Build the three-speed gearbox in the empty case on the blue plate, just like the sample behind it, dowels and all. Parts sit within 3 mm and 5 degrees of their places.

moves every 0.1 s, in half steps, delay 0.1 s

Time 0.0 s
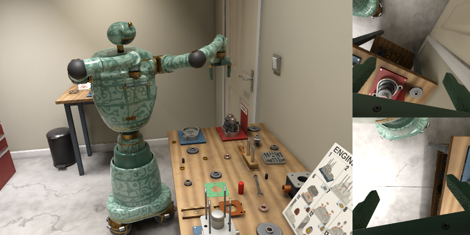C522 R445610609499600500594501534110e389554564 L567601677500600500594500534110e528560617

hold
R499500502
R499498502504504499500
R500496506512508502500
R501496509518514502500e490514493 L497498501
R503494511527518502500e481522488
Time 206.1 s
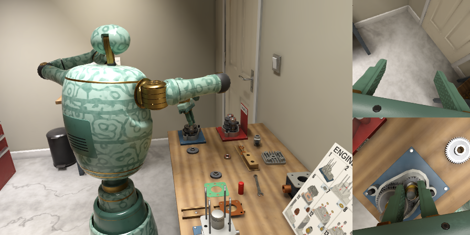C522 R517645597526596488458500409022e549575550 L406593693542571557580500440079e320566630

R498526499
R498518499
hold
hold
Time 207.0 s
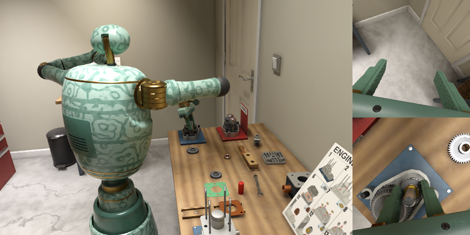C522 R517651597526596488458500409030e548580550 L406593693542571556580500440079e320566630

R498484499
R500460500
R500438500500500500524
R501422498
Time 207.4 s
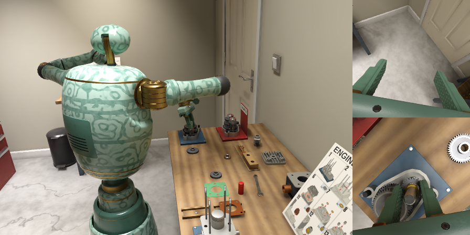C522 R517647597526596489458500409030e548577550 L406593693542571557580500440079e320566630

R500422494498502499500
R501432490497502497500
R500456475497504495500
R499484456497506495500
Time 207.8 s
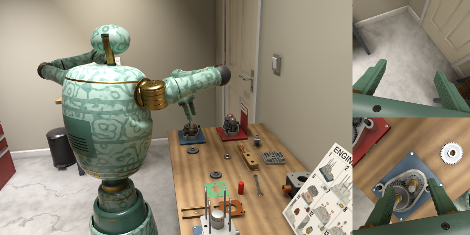C522 R517632596526596488458500409054e549565548 L406593693542571557580500440079e320566630

R499512437495506494500
R497536422494508492500
R498550413494508492500e515524473
R498556413494508492500e514534475
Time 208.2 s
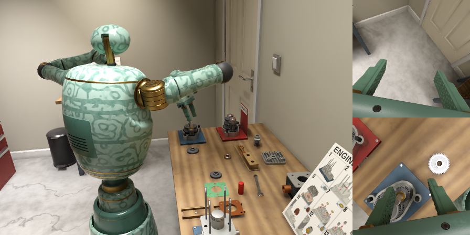C522 R517633583530594484453500412054e551563544 L406593693542571556580500440079e320566630

R497562424494508492500
R497570434496508492500
R498568453495506494500
R498560474497504497500
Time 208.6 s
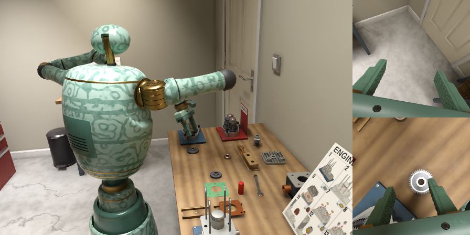C522 R517647567535591479448500414054e553571540 L406593693542571557580500440079e320566630

R499542491499502497500
R501520498
R500504500
hold
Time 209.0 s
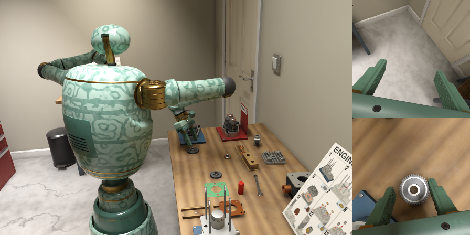C522 R517656564536590477447500415054e553577541 L406593693542571557580500440079e320566630

hold
R500514500500500500484
R500528500
R498532499
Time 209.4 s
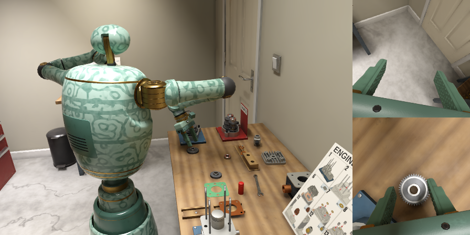C522 R517658564536590477447500415039e553578541 L406593693542571557580500440079e320566630

R498526499
R500520500501500498500
R500518500
hold
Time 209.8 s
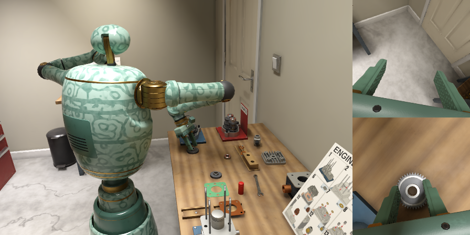C522 R516664564537590477447500415038e552583542 L406593693542571557580500440079e320566630

hold
hold
R501500498500500500462
hold
hold
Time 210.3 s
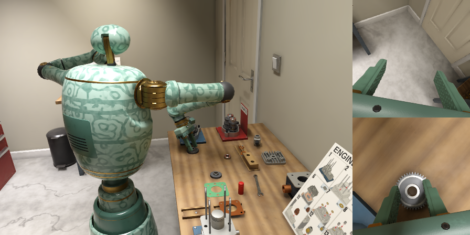C522 R517664564537590477447500415032e552584542 L406593693542571557580500440079e320566630

hold
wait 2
R500472500500498500500e504486495
R500442500500494500500
R499414504500488500500
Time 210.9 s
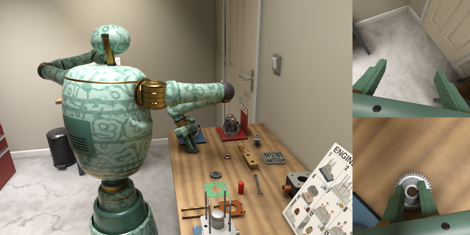C522 R517663564537590477447500415023e552583541 L406593693542571557580500440079e320566630

R499398510500480500500
R500394525498476499500
R501402544498474499500
R501418570498470499500
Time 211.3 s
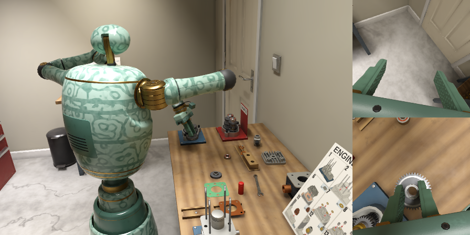C522 R517643566539590482459500409023e553568540 L406593693542571557580500440079e320566630

R502436589501466498500e482472530
R501452599501464498500e482494536
R502462601500464500500
R501474603500464500500
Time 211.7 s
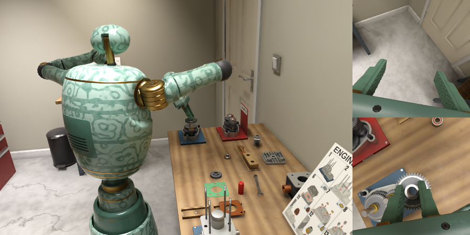C522 R517629584543590491481500402023e549560546 L406593693542571557580500440079e320566630

R500484601502464501500
R500498588503468499500
R499514569503474499500
R500532542503482499500
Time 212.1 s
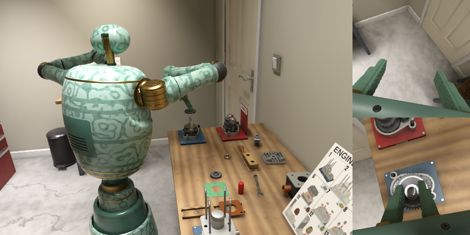C522 R517625605543590502507499400023e545564554 L406593693542571557580500440079e320566630

R500542519502486501500
R501530504
hold
hold
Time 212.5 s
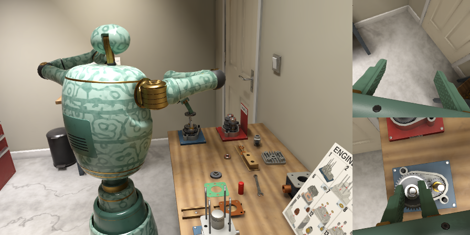C522 R517632611543590507517500401023e544573556 L406593693542571556580500440079e320566630

hold
R497504501501500498500
R495508503e496514507
R495510503
